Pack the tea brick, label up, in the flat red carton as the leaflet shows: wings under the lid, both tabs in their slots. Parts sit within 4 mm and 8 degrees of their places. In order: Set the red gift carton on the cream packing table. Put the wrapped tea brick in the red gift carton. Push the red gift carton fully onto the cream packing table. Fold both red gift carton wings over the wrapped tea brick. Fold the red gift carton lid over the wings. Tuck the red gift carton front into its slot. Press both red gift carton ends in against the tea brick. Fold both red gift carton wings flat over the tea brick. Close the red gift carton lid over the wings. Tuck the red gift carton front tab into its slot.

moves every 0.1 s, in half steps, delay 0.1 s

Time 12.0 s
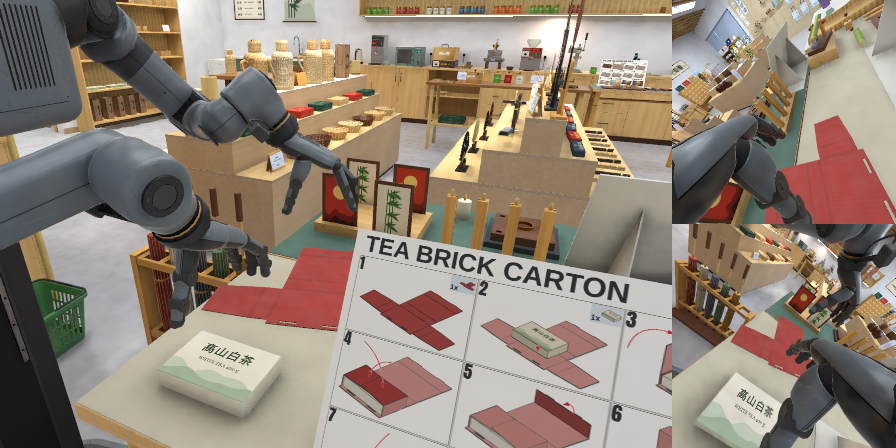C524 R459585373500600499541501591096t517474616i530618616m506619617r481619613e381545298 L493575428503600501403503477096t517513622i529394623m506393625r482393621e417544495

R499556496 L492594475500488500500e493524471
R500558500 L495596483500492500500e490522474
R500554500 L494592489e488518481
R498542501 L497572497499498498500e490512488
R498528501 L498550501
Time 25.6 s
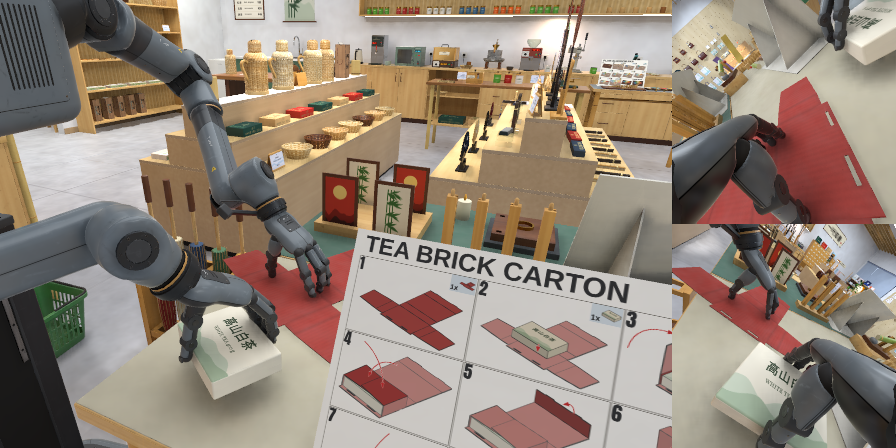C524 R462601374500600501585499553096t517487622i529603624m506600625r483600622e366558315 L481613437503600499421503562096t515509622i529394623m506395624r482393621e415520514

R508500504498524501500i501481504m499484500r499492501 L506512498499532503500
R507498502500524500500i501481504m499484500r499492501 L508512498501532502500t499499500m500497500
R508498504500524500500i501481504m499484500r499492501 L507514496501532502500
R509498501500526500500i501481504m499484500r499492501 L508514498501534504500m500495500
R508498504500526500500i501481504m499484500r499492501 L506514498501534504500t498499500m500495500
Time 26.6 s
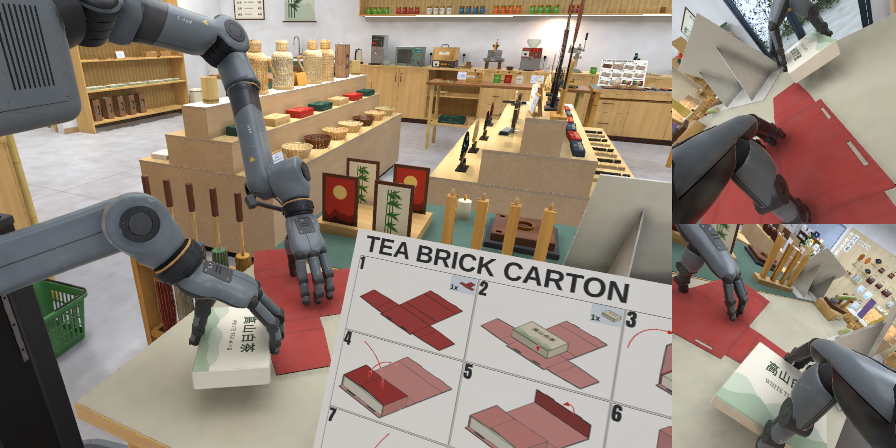C524 R465601375500600500600500509096t517487622i529603624m506600625r483600622e362563332 L486613434502600497465504594096t517507622i529394623m506392624r482393621e440502506

R503498501i501481504m499484500r499492501 L498512501503510503500
Ri501481504m499484500r499492501
Ri501481504m499484500r499492501 Lt498501500
Ri501482504m499484500r499492501
Ri501482504m499484500r499492501
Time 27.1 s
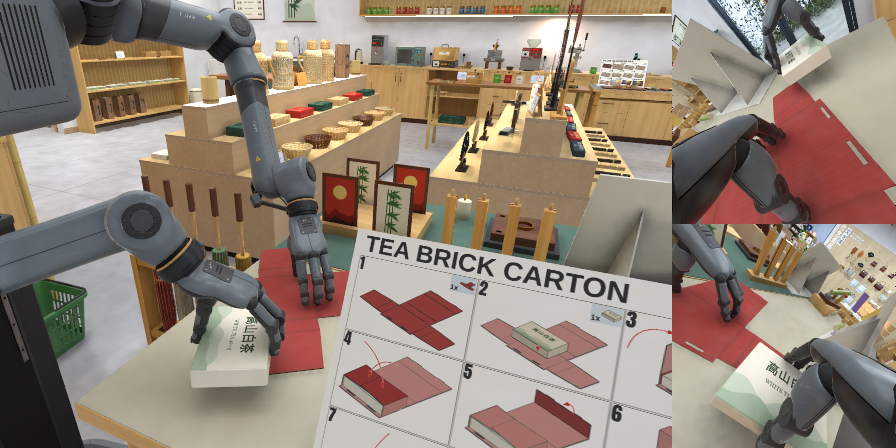C524 R465601376500600500600500507096t517487622i529603624m506600625r483600622e362563333 L486613434502600497468504595096t518506622i529394623m506392624r482393621e442501504

Ri501481504m499484500r499492501
R504500499i501481504m499484500r499492501 Lm500498501
Ri501481504m499484500r499492501 Lm500499501
Rt501540504i501482504m499484500r499492501
Ri501482504m499484500r499492501 Lm500499500
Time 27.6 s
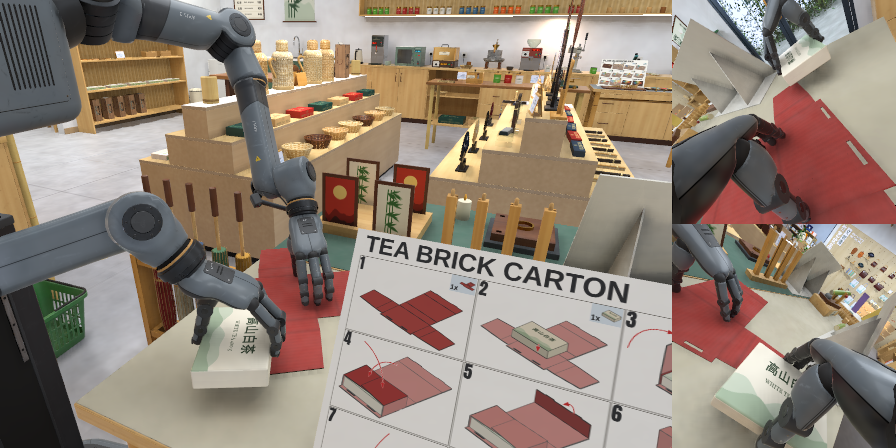C524 R466601375500600500600500507096t517487622i529603624m506600625r483600622e362563333 L486613434502600496468504595096t518506622i529394623m506392625r482393621e442501504

Ri501482504m499484500r499492501
Ri501481504m499484499r499492501
Ri501481504m499484499r499492501 Lm500499500
Ri501482504m499484499r499492501
Ri501482504m499484500r499492501
Ri501482504m499484500r499492501
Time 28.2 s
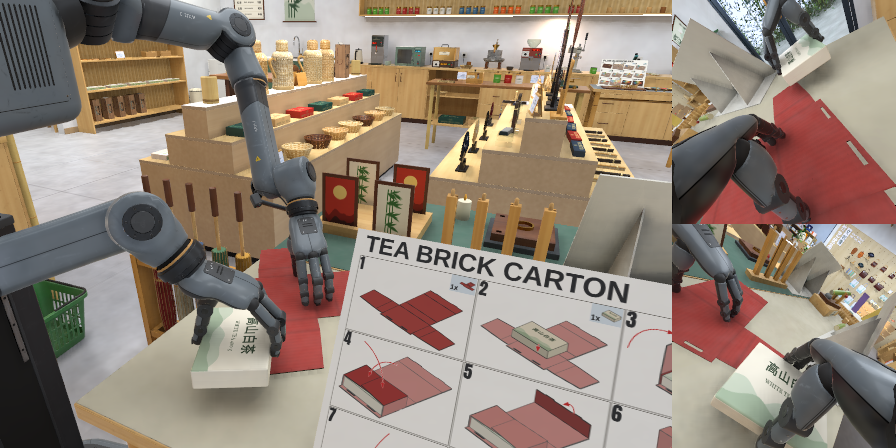C524 R466601375500600500600500507096t517487622i529603624m506600625r483600622e362563333 L486613434502600497468504595096t518506622i529394623m506392625r482393621e442501504

Ri501482504m499484500r499492501 Lm500500501
Ri501482504m499484499r499492501 Lm500500501
Ri501481504m499484499r499492501 Lm500500501
Ri501481504m499484499r499492501 Lm500501500
Rt501540504i501481504m499485499r499492501 Lm500500499
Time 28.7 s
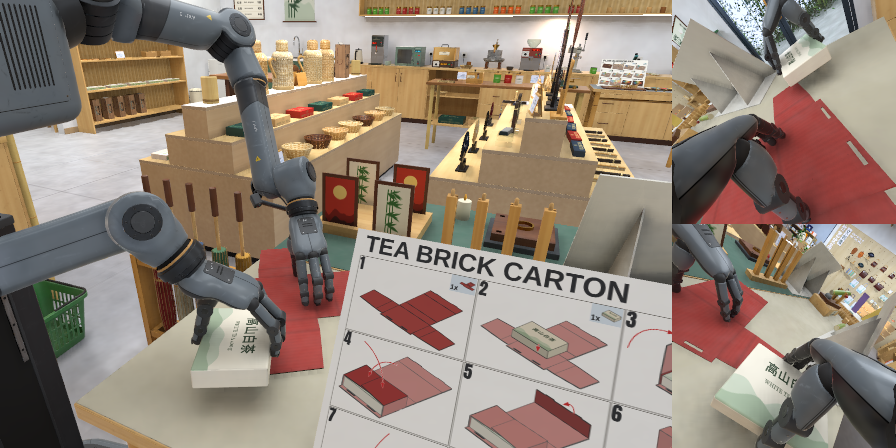C524 R466601375500600500600500507096t517486622i529604624m506600625r483600622e362563333 L486613434502600497468504595096t518506622i529394623m506392625r482393621e442501504

Ri501482504m499485499r499492501 Lm500500499
Ri501482504m499485500r499492501 Lt499501500m500500501
Ri501482504m499485500r499492501 Lm500500501
Ri502482504m499485500r499492501
Ri502482504m499485499r499492501
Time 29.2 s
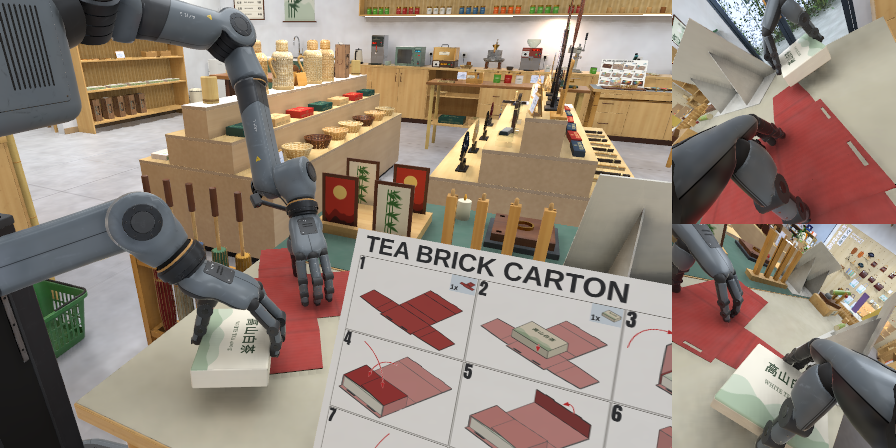C524 R466601375500600500600500507096t517486621i529604624m506599625r483600622e362563333 L486613434502600497468503595096t518506623i529394623m506392624r482393621e442501504

Ri502482504m499485499r499492501 Lm500501501
Ri502482504m499485499r499492501
Ri502482504m499485499r499492501
Ri502482504m499485499r498492501
Ri502482504m499485499r498492501
Ri502482504m499485499r498492501 Lm500501501
Ri502482504m499485499r498492501
Ri502482504m499485499r498492501
Rt501540504i502482504m499485499r498492501
Ri502482504m499485499r498492501 Lm500501501
Ri502482504m499485499r498492501
Ri502482504m499486499r498492501
Ri502482504m499486499r498492501
Ri502482504m499486500r498492501
Ri502482504m499486500r498492501
Ri502482504m499486500r498492501
Ri502482504m499485499r498492501
Ri502482504m499485499r498492501
Ri502482504m499485499r498492501
Ri502483504m499486500r498492501
Ri502483504m499486500r498492501
Ri502483503m499486499r498492501
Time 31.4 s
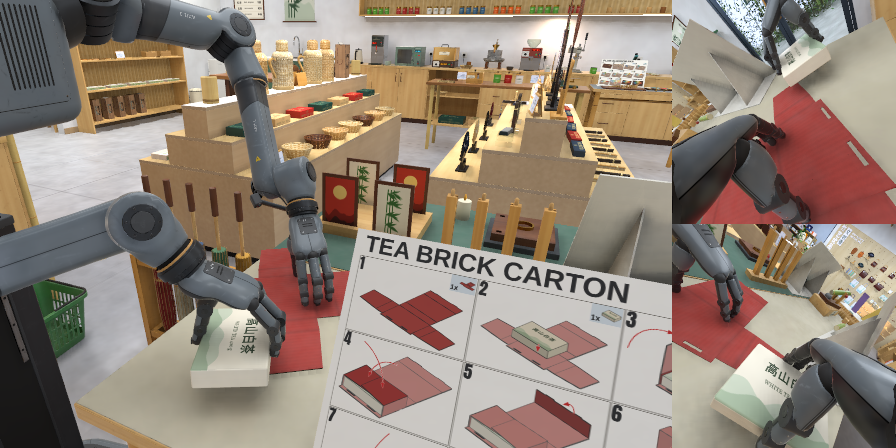C524 R466601375500600500600500507096t517486621i529603625m506599625r483600622e362563333 L486613434502600497469504595096t518506623i529394623m506393625r482393621e442501504

Ri502483503m499485499r498492501
Ri502483503m499485499r498491502
Ri502484504m499484500r498491502
Ri502484504m499484500r498491502
Ri502483504m499484500r498492501 Lm500502501
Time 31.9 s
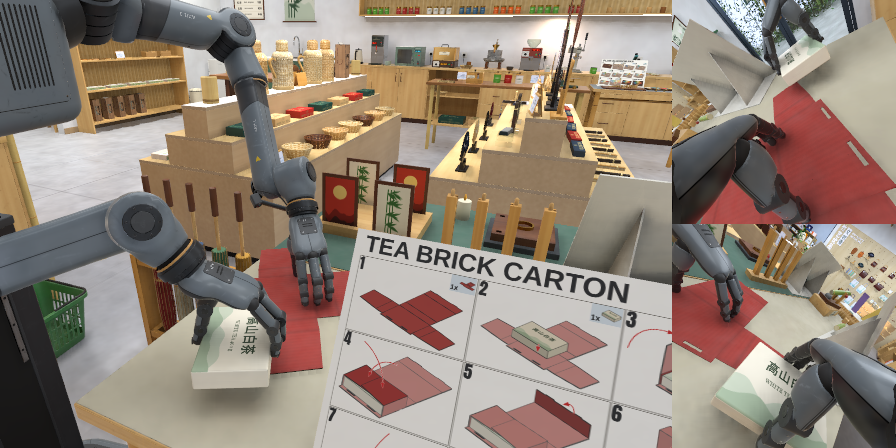C524 R466601375500600500600500507096t517487622i529603624m506600625r483600622e362563333 L486613434502600497469504595096t518506623i529394623m506393625r482393621e442501504

Ri502482504m499484500r498492501
Ri502482504m499484500r498492501
Ri502482504m499484500r498492501
Ri502482504m499485499r498492501
Ri502482504m499485499r498492501
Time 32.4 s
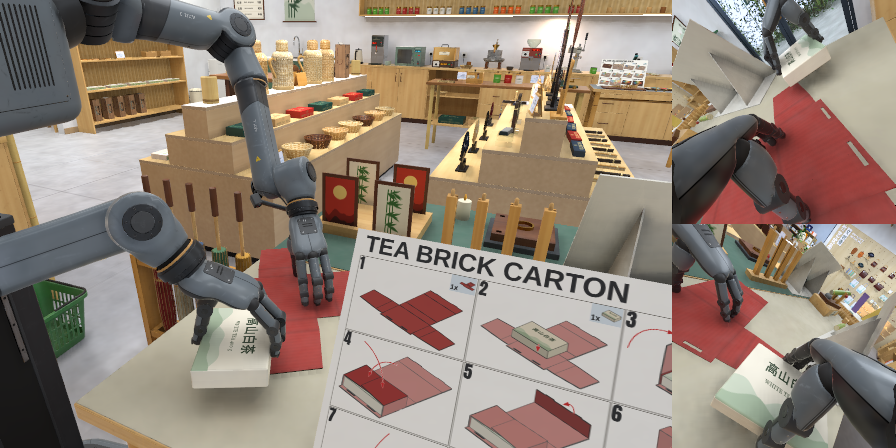C524 R466601375500600500600500507096t517487622i529604624m506600625r483600622e362563333 L486613434502600497469504595096t518507623i529394623m506393625r482393621e442501504

Ri502482504m499485499r498492501 L498512501503506501500t500501500
Ri502482504m499485499r498492501 L501512497503514501500
R503498501i502482504m499485499r498492501 L505514494503522503500
Rt502540504i502482504m499485500r498492501 L508514493503528503500t497500499
Ri502482504m499485500r498492501 L508514493503530503500
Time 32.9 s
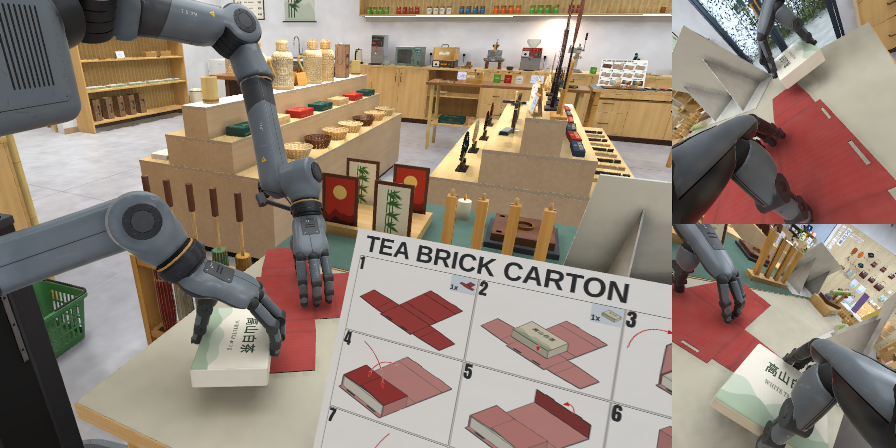C524 R466601376500600500600500507096t517486621i529603624m506599625r483600622e362563333 L488613432502600496481504598096t520508622i529394623m506395625r482393621e448498498

R502498499i502482504m499485499r498492501 L508512493503530503500m500499500e533494458
Ri502482504m499485499r498492501 L505502494505522503500t496499500e521490473
Ri502482504m499485499r498492501 L499486498m500499500
R502498512i502482504m499485499r498492501 L496464508503500501500
R504496526500502500500i502482504m499485499r498492501e522498495 L492448521500490500500
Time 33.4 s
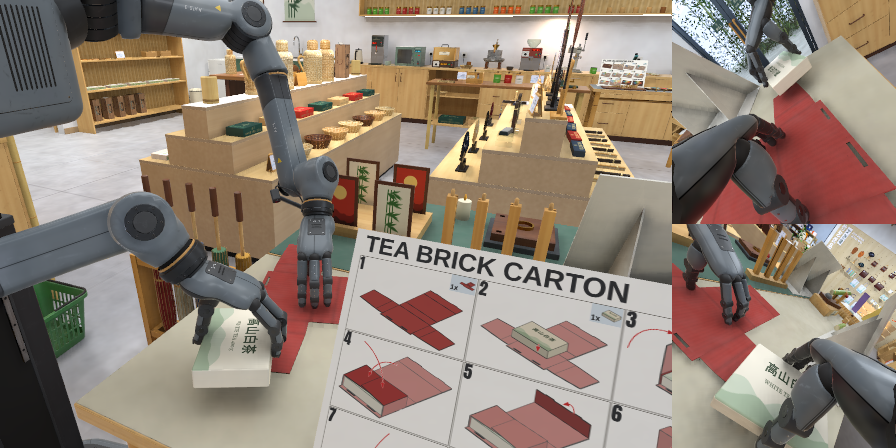C524 R467601376500600500600500507096t517486622i529603624m506599625r483600622e362564334 L489610432500600497495503600096t516508622i529394623m506393625r482393621e452493494

R508494537i503482504m499485499r498492501e531498499 L486456536497480499500
R510496545498502501500t501540504i503482504m499485499r498492501e533498506 L482472548497472499500
R512498551500504500500i503482504m499485499r498492501e540498506 L477486553496468501500t501500500
R512498551500504500500i503482504m499485499r498493501e545496503 L476492551496466499500
R511498547i503482504m499485499r498492501e543496503 L477494547497466499500
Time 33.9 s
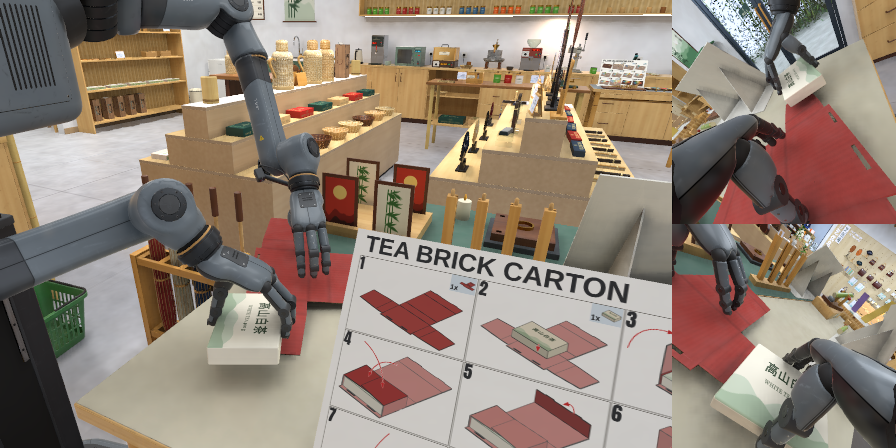C524 R469601389500600500600500503096t517486621i529603624m506599625r483600622e373563334 L484602444502600495469506595096t516507622i529394623m506393625r482393621e436489510

R509496543500502500500i503482504m499485499r498492501e541494504 L478494545497468499500t501501500
R508496539500504500500i503482504m499485499r498492501e539492504 L480496542497472499500t501501500
R508496533i503482504m499485499r498492501e533494504 L484498536497476499500
R507498529i503482504m499485499r498492501e528494504 L486498530497480499500t501500500
R507498527500502500500i503482504m499485499r498492501e526494504 L486498530497482499500
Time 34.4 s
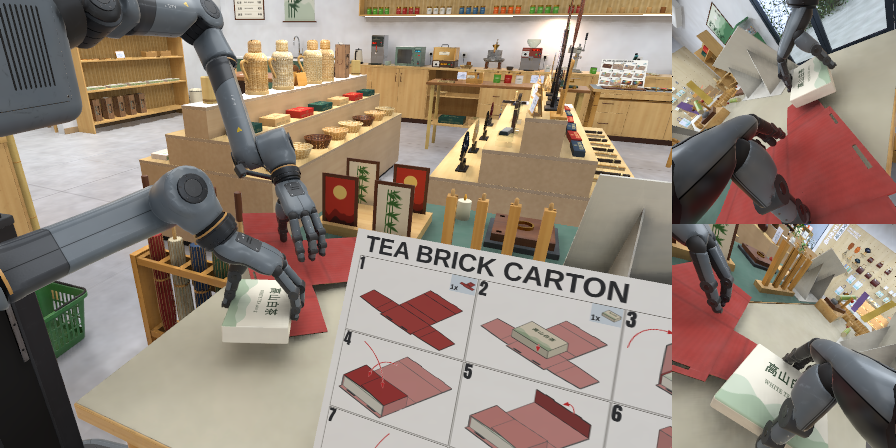C524 R472601399500600500600500501096t517486621i529603624m506599625r483600622e383561336 L479601455504600493447508584096t517508622i529394623m506393625r482393621e418493520

R507498529i503482504m499485499r498492501e530492507 L487498531497478499500
R508496531502502499500i503482504m499485499r498492501e527492512 L485498532497476499500t500502501
R509496535i503482504m499485499r497492501e523494520 L482498537497476499500t499504500
R509498541500502500500i503482504m499485499r497492501 L480498544497472499500t499504500
R510498545500504500500i503483504m499485499r497492501 L480498550497468499500
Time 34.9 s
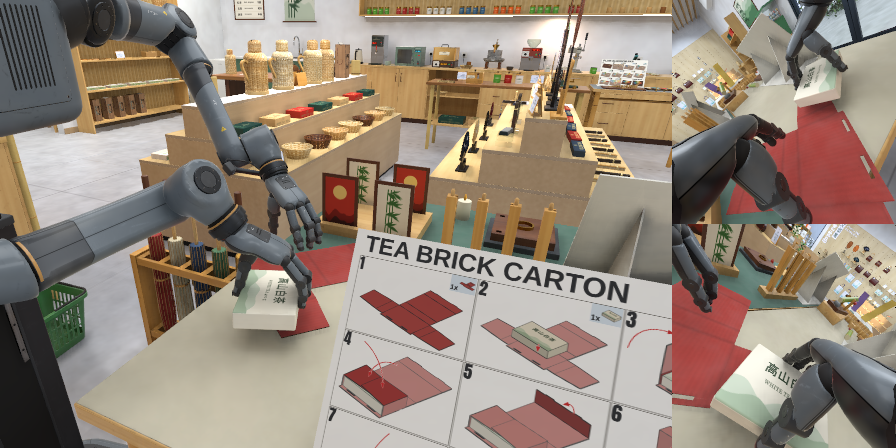C524 R475601408500600500600500499096t517486621i529603624m506599625r483600622e390559341 L475601464506599491429511570096t517512622i529394623m506393625r482393621e399499525

R511496549499504498500i503483504m499485499r497492501 L477496553497464499500
R511498549499504498500i503483504m499485500r497492501e534486533 L477496553497464499500
R511500549i503483504m499485500r497492501e543480524 L476498551499464498500e402538487
R513504546500502500500i503483504m499485500r497492501e545476524 L478498549497466499500e405540479
R510510545500504500500i503483504m499485499r497492501e541476525 L478498549497466499500e412534473
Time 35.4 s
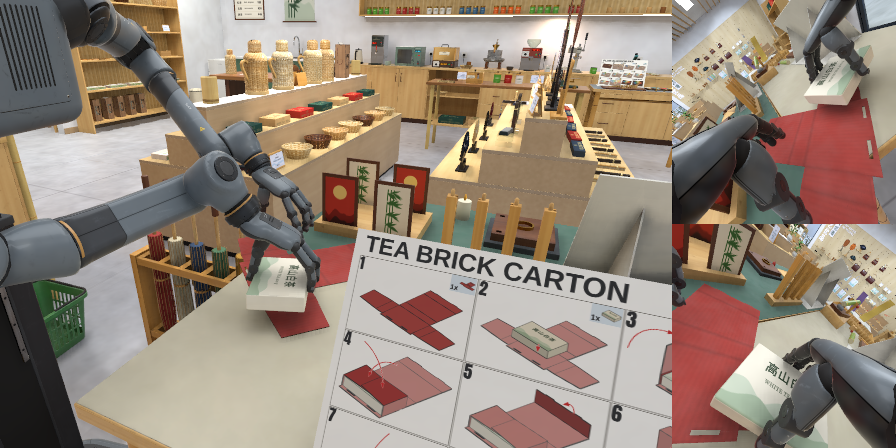C524 R478602422500600500600500496096t517487622i529603624m506600626r483600622e399555350 L469600479510599491410513542096t517513622i529394623m506393625r482393621e373508523

R508516539i503483504m499485499r497492501e534478523 L476500550497466499500e421530470
R505520523i503483504m499485499r497492501e523484512 L479498540497472499500
R502522506i503483504m499485500r497492501e513490502 L486498528499480498500
R499514498i503483504m499485500r497492501e506496498 L494498514
Ri503483504m499485500r497492501e501500497 L497500503500496500500
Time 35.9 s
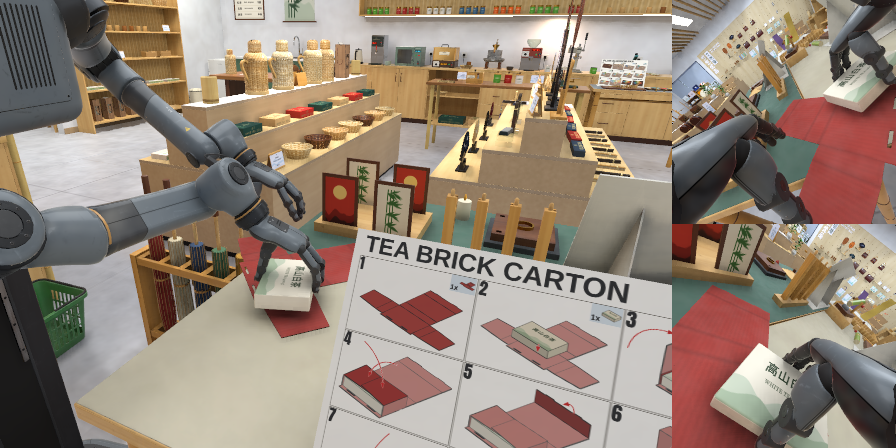C524 R479608427500600499600500494096t517487622i529603624m506600626r483600622e405551353 L465599489513599492403515521096t517513622i529394623m506393625r482393621e358513517

Ri503483504m499485499r497492501
R500496500i503483504m499485499r497492501
Ri503483503m499485499r497492501
Ri503483504m499485500r497492501
R498496501i503483504m499485499r497492501
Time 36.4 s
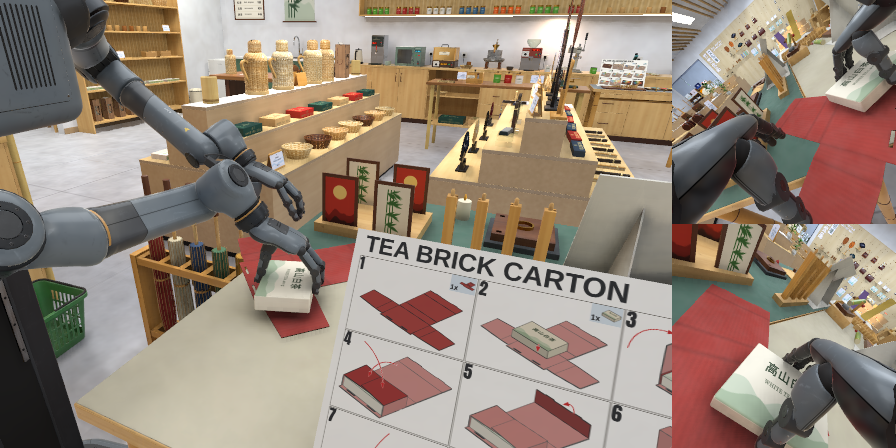C524 R480608427500600500600500495096t517487622i529603624m506599625r483600622e405551353 L464599489513599492403515520096t517513622i529394623m506393625r482393621e358513516

Ri503483504m499485499r497492501 L501498497
R498496501i503483504m499485500r497492501
Ri503483504m499485500r497492501 L499500498
Ri503483504m499485500r497492501
Ri503483503m499485499r497492501
Ri503483503m499485499r497492501
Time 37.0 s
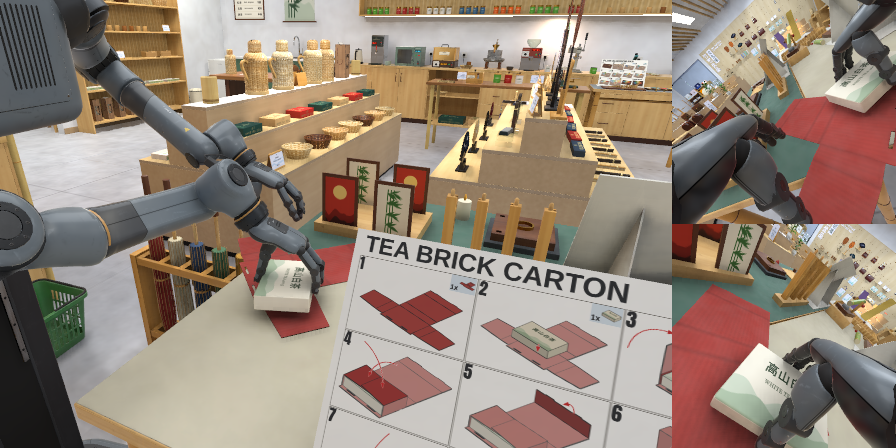C524 R479608427500600500600500495096t517487622i529603624m506600626r483600622e405551353 L465599489513599492403514520096t517513622i529394623m506393625r482393621e358514516

Ri503483504m499485499r497492501
Ri504483504m499485499r497492501
Ri504483504m499485499r497492501
Ri504483504m499485500r497492501
Ri504483504m499485500r497492501
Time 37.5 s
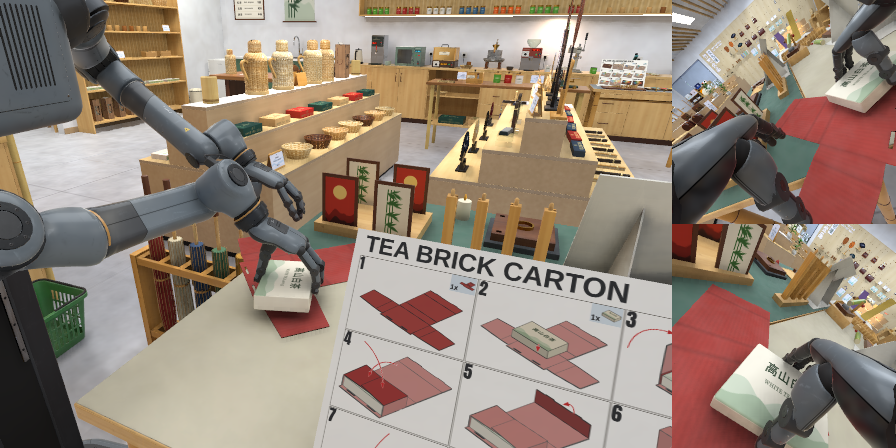C524 R479608427500600500600500495096t517486622i529603624m506599625r483600622e405551353 L465599489513599492403515520096t517513622i529394623m506393625r482393621e358514516

Ri504483504m499485500r497492501
Ri504483503m499485499r497492501
Ri504483503m499485499r497492501
Ri504483504m499485499r497492501
Ri504483504m499485499r497492501
Ri504483504m499485499r497492501
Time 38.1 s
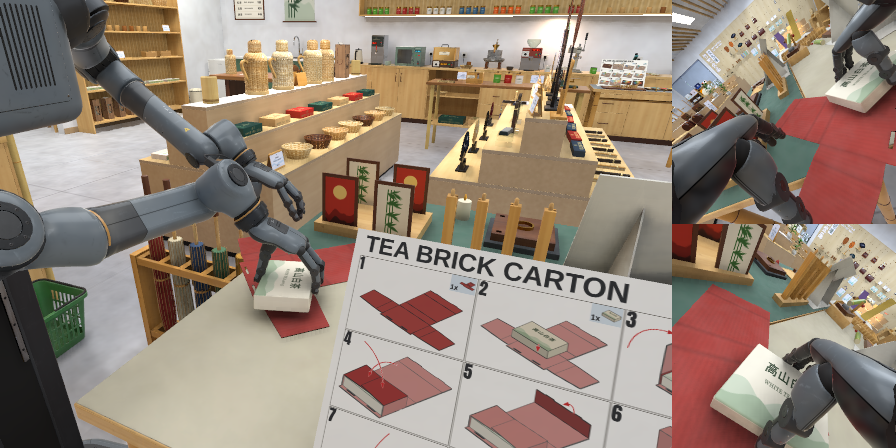C524 R479608427500600500600500495096t517486622i529603624m506599625r483600622e405551353 L465599489513599492403515520096t517513622i529394623m506393625r482393621e358514516

Ri504483504m499485500r497492501
Ri504483504m499485500r497492501
Ri504483504m499485500r497492501
Rt500540504i504483503m499485499r497492501
Ri504483503m499485499r497492501
Ri504483504m499485499r497492501
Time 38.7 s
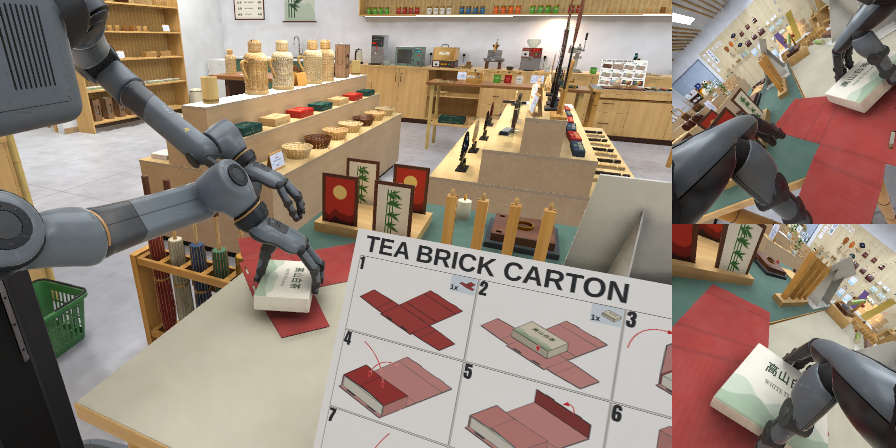C524 R479608427500600500600500495096t517487621i529604624m506600625r483600622e405551353 L465599489513599492403515520096t517513622i529394623m506393625r482393621e358514516

Rt501540504i504483504m499485499r497492501
Ri504483504m498485499r497492501
Ri504483503m498485499r497492501
Rt502540504i504483503m498485499r497492501
Ri504483503m498485499r497492501
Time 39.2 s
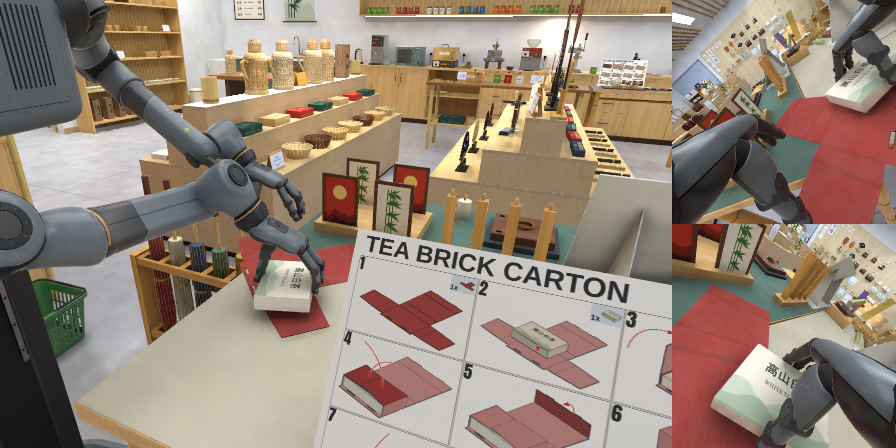C524 R479608427500600500600500495096t516486621i529603624m506599625r483600622e405551353 L465599489513599492403515520096t517513622i529394623m506393625r482393621e358514516

Ri504483504m498485499r497492501
Ri504483504m498486499r497492501
Ri504483503m498486499r497492501
Ri504484503m498486499r497492501
Ri504484503m498486499r497492501
Ri504483504m498485500r497492501
Ri504483504m498485500r497492501
Ri504483503m498486499r497492501
Ri504484503m498485499r497492501
Rt503540504i504484503m498485499r497492501
Ri504483503m498486499r497492501
Ri504483504m498486499r496492501
Ri504483504m498486500r496492501
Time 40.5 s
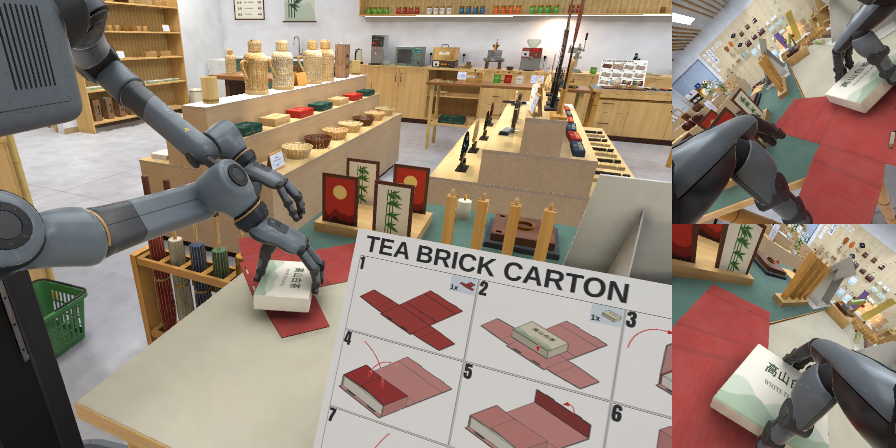C524 R479608427500600500600500495096t518486621i529603624m506599625r483599622e405551353 L465599489513599492403515520096t517513622i529394623m506393625r482393621e358514516

Rt501540504i504483504m498486500r496492501
Ri504484503m498486499r496492501
Ri504484503m498486499r496492501
Ri504484503m498486499r496492501
Ri504483504m498486500r496492501
Ri504483504m498486500r496492501
Ri504484503m498486499r496492501
Ri505484503m498486499r496492501
Ri505484503m498486499r496492501
Ri505483504m498486500r496492501
Ri505483504m498486500r496492501
Ri505484504m498486500r496492501
Ri505484503m498486499r496492501
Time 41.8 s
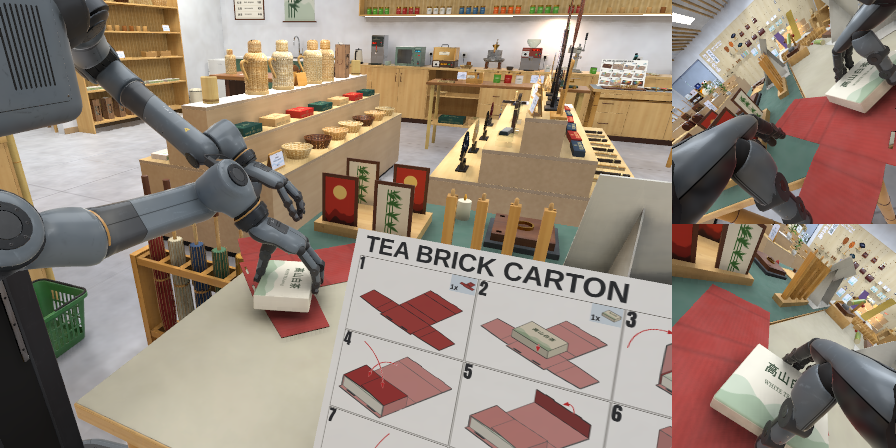C524 R479608427500600500600500495096t517486621i529603624m506599625r483599622e405551353 L465599489513599492403515520096t517513622i529394623m506393625r482393621e358514516

Ri505484503m498486499r496492501
Rt500540504i505484503m498485499r496491501
Ri505484504m498484500r496491502
Ri505485504m498484500r496491502
Ri505484504m498484500r496491502
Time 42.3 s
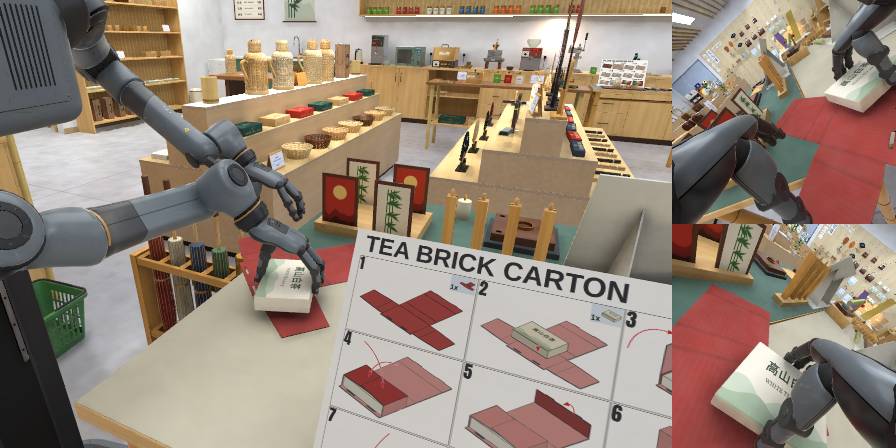C524 R479608427500600500600500495096t517487622i529604624m506600625r483600622e405551353 L465599489513599492403515520096t517513622i529394623m506393625r482393621e358514516

Ri505483504m498484500r496492501
Ri505483504m498484500r496492501
Rt501539504i505483504m498484500r496492501
Ri505483504m498484500r496492501
Ri505483504m498484500r496492501
Ri505483504m498485500r496492501
